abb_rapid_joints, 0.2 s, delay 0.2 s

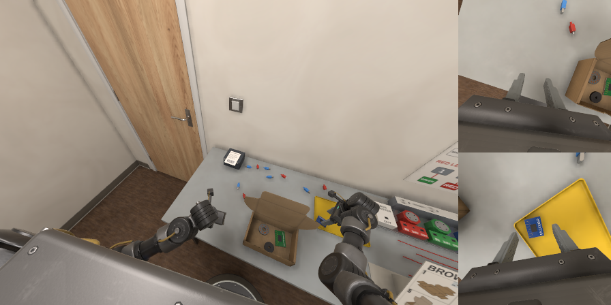R joints 25 0 31 69 -1 -90 -89, 548 -379 864, 10 19 -98, 88 -48 0, 70. L joints 2 22 -45 123 5 -94 43, 383 153 946, 37 1 -93, 0 -100 -1, 40. Torso joints 943. Base. Camera 128 21 1641, 68 18 -71, 26 -97 0
T_ROB_R: MoveAbsJ [24.6,0.1,30.8,69.0,-1.1,-90.5,-88.7], vmax, fine, tool0;
T_ROB_R: g_MoveTo 69.5;
T_ROB_L: MoveAbsJ [2.2,21.7,-44.5,122.8,5.3,-94.2,43.3], vmax, fine, tool0;
T_ROB_L: g_MoveTo 40.1;
Set_torso [943.1];
Set_base [0.0,0.0,0.0];

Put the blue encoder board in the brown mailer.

T_ROB_R: MoveAbsJ [25.4,0.9,30.8,59.1,-1.6,-81.6,-88.3], vmax, fine, tool0;
T_ROB_R: g_MoveTo 54.8;
T_ROB_L: MoveAbsJ [2.2,21.7,-44.6,122.9,5.2,-94.1,43.4], vmax, fine, tool0;
